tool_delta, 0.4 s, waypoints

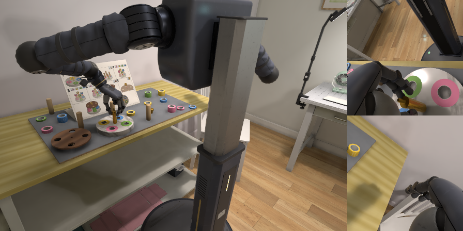R 267 290 1320, 0 100 0, -64 0 77, 96, tips 15 -12 123, 21 106 124, 4 106 125, -13 107 122, -28 104 102. L -265 457 914, -2 100 2, -100 -2 8, 21, tips 16 -29 125, 24 -65 126, 6 -64 125, -10 -40 65, -21 -39 57. Base. Camera 550, 2 45 89, 100 -4 0

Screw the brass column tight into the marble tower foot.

R500500500500500500500 L501500500500499409501t500500499i500500500m500499501r500500500l500500502 B500500500
